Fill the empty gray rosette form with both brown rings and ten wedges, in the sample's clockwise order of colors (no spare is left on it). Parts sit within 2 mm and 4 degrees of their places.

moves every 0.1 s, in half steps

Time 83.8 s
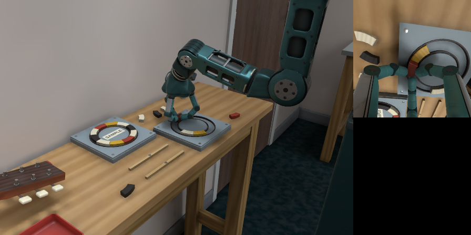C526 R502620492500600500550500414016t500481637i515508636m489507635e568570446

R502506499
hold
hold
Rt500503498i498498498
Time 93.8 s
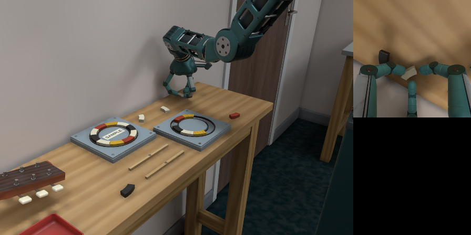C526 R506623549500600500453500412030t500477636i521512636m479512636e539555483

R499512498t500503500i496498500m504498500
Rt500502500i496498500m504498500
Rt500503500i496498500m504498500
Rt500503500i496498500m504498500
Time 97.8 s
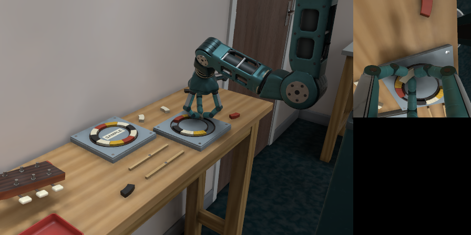C526 R521619498500600500510500400016t500481637i512507636m485509637e575569441

R500512500m504496497
Rm504496497
Ri501500501m504495497
Ri499500500m505495497
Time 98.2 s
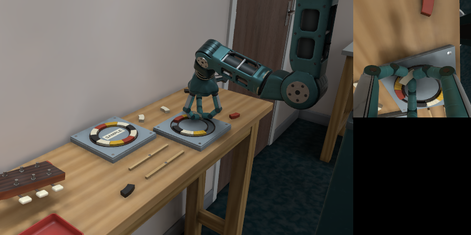C526 R521620498500600500510500400014t500482637i509505634m485509637e575569441

Ri501501501m505495497
Rm505495497
R500498500m505495497
R499494498500504500500m505495497
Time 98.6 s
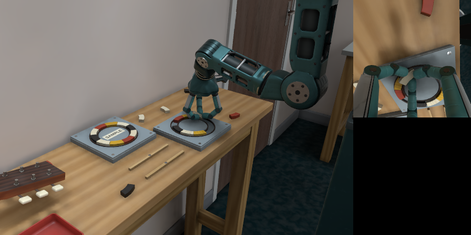C526 R521620498500600500510500400015t500482637i510506634m485509637e575569441

R501494497500508500500i499499500m505495497
R503496497500510500500m505495496
R503502497500508500500m505495496
R502506499m505495496
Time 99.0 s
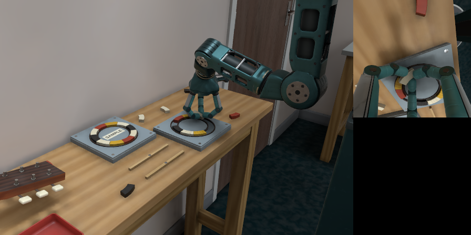C526 R521619497500600500504500400014t500482637i509505634m485509637e575569441

R500508500m505495496
R500506500m505495496
Ri502501501m505495496
Rm505495496
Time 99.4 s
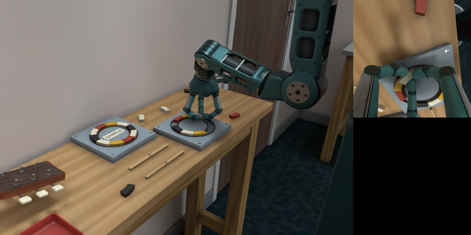C526 R521620497500600500503500400014t500482637i509505633m485509637e575569441

Rm505495496
Rm505495496
Rm505495496
Rm505495496
Rt500503498m504496497
Rt500501499i500500501m501499499
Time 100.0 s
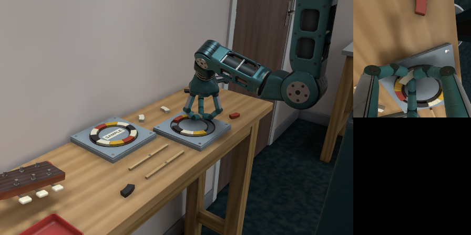C526 R521620497500600500503500400014t500481637i510506633m485509637e575569441

Rt500499500i501500500m499500500
Rt500498500i501501500m499501500
Rt500498500i502501500m498501500
Rt500497500i503502501m498501500
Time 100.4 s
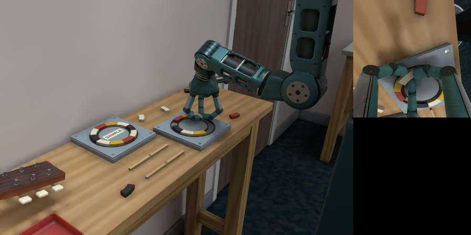C526 R521620497500600500503500400017t500480637i510506633m484509637e575569441

Ri504502501m497502500
Ri504502501
Ri504502501
Ri504502501
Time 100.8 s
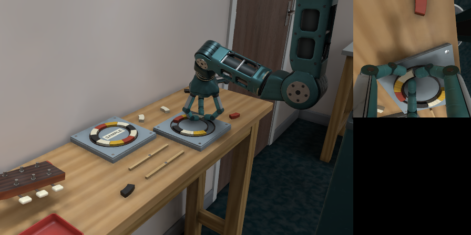C526 R521620497500600500503500400024t500478637i515508634m481511637e575569441

hold
Rt500505500i500500502m503498499
Rt500506500i498499502m505497499
Rt500506500
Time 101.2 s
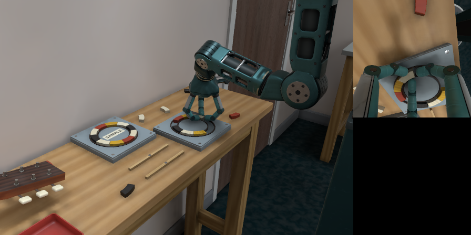C526 R521620497500600500503500400019t500482637i515509636m484509637e575569441

Rt500505500i496498501m505497500
Rt500500499i496498500m501500500
Ri496497500
Ri495497500
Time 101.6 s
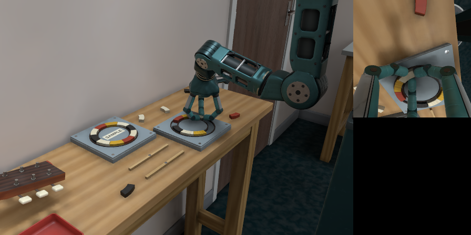C526 R521620497500600500503500400016t500482637i511506637m485509637e575569441

hold
Ri495497500
Rt500502499i498499498m503498498
Rt500504498i497498496m506497496
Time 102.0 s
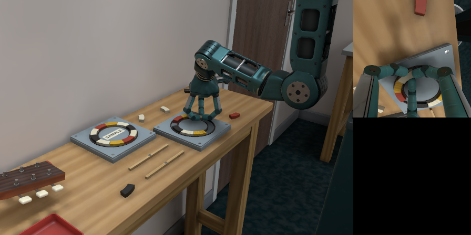C526 R521620497500600500503500400013t500482637i508504636m485509637e575569441

Ri498499497
Rm505497497
Ri499500500m504497498
hold
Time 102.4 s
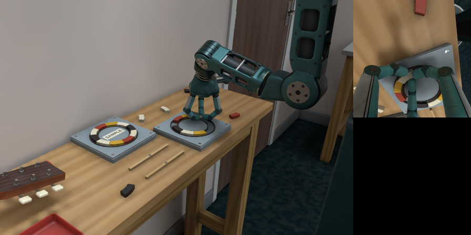C526 R521620497500600500503500400013t500482637i508504636m485509637e575569441

Rm504497497
Rm504497497
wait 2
Rm504496497
Rm504496497
Rm504496497
Rm504496497
Ri500500501m504496497
Rm504496497
Rm504496497
Rm504496497
R503500501i500500499m504496497
Rm504496497
Rm504496497
